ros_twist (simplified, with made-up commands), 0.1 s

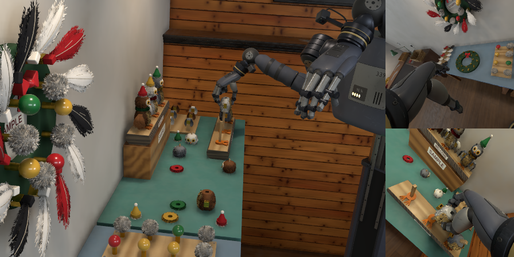R 53 -683 169, -3 1 -100, 86 -51 -3, 38, tips 15 17 124, 23 70 125, 7 70 125, -10 43 56, -22 42 51. L 554 134 482, 0 0 -100, -100 0 0, 96, tips 15 12 123, 21 -106 124, 4 -106 125, -13 -107 122, -28 -104 102. Base. Camera 1332 672 775, -59 -72 -37, -79 62 5

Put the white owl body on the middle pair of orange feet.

right_twist: {linear: {x: 0.001, y: 0.001, z: -0.017}, angular: {x: 0.00, y: 0.00, z: 0.00}}
right_gripper: {position: 0.023}
right_thumb: {thumb_x: 0.009, thumb_y: 0.017, thumb_z: -0.004}
right_index: {index_x: 0.000, index_y: 0.000, index_z: 0.000}
right_middle: {middle_x: 0.000, middle_y: 0.000, middle_z: 0.000}
right_ring: {ring_x: 0.000, ring_y: 0.000, ring_z: 0.000}
right_little: {little_x: 0.000, little_y: 0.000, little_z: 0.000}
left_twist: {linear: {x: 0.000, y: 0.000, z: 0.000}, angular: {x: 0.00, y: 0.00, z: 0.00}}
left_gripper: {position: 0.096}
left_thumb: {thumb_x: 0.000, thumb_y: 0.000, thumb_z: 0.000}
left_index: {index_x: 0.000, index_y: 0.000, index_z: 0.000}
left_middle: {middle_x: 0.000, middle_y: 0.000, middle_z: 0.000}
left_ring: {ring_x: 0.000, ring_y: 0.000, ring_z: 0.000}
left_little: {little_x: 0.000, little_y: 0.000, little_z: 0.000}
cmd_vel: {linear: {x: 0.000, y: 0.000}, angular: {z: 0.00}}
